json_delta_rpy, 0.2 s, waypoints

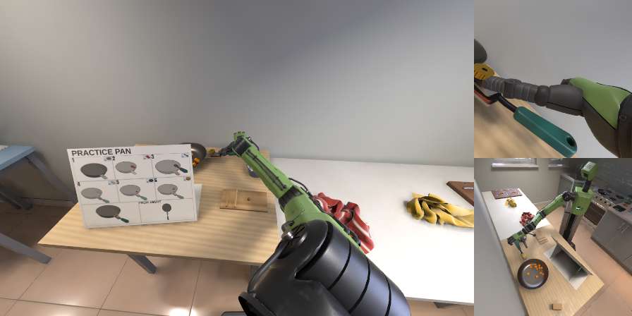R 591 -571 83, 25 -38 -89, 71 -56 43, 60, tips 116 7 64, 24 80 105, 5 84 111, -13 78 106. Base. Head -46 40. Camera 110 -61 590, 54 -55 -64, -71 -70 0

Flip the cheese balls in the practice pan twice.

{"arm": {"position": {"x": 2.3, "y": -0.6, "z": -13.3}, "rotation": {"roll": -1.7, "pitch": 3.2, "yaw": 2.0}, "thumb": {"thumb_x": 0.2, "thumb_y": 0.0, "thumb_z": 0.0}, "index": {"index_x": 0.0, "index_y": -0.1, "index_z": 0.0}, "middle": {"middle_x": 0.0, "middle_y": -0.2, "middle_z": 0.0}, "ring": {"ring_x": 0.0, "ring_y": -0.1, "ring_z": 0.0}}, "head": {"pan": -0.1, "tilt": 0.1}}
